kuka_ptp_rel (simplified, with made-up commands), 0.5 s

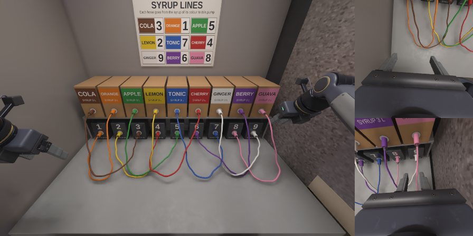R joints 15 8 4 65 -11 68 -17, 529 -414 220, 58 0 -82, 0 -100 0, 30. L joints -29 -20 -24 87 -28 86 -4, 342 386 218, 42 0 -91, 0 -100 0, 90. Torso joints 338. Base. Head 0 31. Camera 61 0 515, 86 0 -52, 0 -100 0

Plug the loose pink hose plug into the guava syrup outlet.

R: PTP_REL {A1 0.40, A2 -16.13, A3 -1.06, A4 15.78, A5 0.12, A6 5.40, A7 -0.97}
R: GRIP(69.6)
L: PTP_REL {A1 0.03, A2 -0.10, A3 0.02, A4 0.13, A5 -0.03, A6 -0.03, A7 0.01}
L: GRIP(110.0)
